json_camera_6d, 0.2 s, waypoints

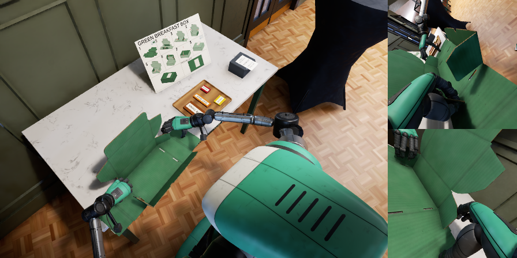R -102 30 1218, -38 49 78, -92 -20 -33, 83, tips 13 -1 125, 21 97 126, 4 97 125, -13 98 122, -28 99 105. L -303 279 1060, -20 24 95, -70 64 -31, 0, tips 16 -40 124, 24 -49 122, 9 -54 122, -13 -70 122, -27 -71 109. Base. Camera 1864, 3 -53 -85
{"right": {"position": [-0.102, 0.030, 1.218], "rotation": [0.004, 0.851, -0.526, -0.924, -0.198, -0.328], "gripper": 0.083, "thumb": [0.013, -0.001, 0.125], "index": [0.021, 0.097, 0.126], "middle": [0.004, 0.097, 0.125], "ring": [-0.013, 0.098, 0.122], "little": [-0.028, 0.099, 0.105]}, "left": {"position": [-0.303, 0.279, 1.060], "rotation": [0.685, 0.727, -0.042, -0.700, 0.643, -0.311], "gripper": 0.000, "thumb": [0.016, -0.040, 0.124], "index": [0.024, -0.049, 0.122], "middle": [0.009, -0.054, 0.122], "ring": [-0.013, -0.070, 0.122], "little": [-0.027, -0.071, 0.109]}, "base": [0.000, 0.000, 0.000]}

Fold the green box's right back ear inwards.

{"right": {"position": [-0.101, 0.040, 1.225], "rotation": [0.006, 0.842, -0.539, -0.923, -0.203, -0.328], "gripper": 0.095, "thumb": [0.027, -0.013, 0.122], "index": [0.021, 0.097, 0.125], "middle": [0.004, 0.097, 0.125], "ring": [-0.013, 0.098, 0.122], "little": [-0.028, 0.099, 0.105]}, "left": {"position": [-0.305, 0.280, 1.063], "rotation": [0.688, 0.724, -0.047, -0.698, 0.644, -0.313], "gripper": 0.000, "thumb": [0.026, -0.069, 0.109], "index": [0.019, -0.036, 0.115], "middle": [0.005, -0.042, 0.116], "ring": [-0.013, -0.069, 0.122], "little": [-0.027, -0.071, 0.109]}, "base": [0.000, 0.000, 0.000]}
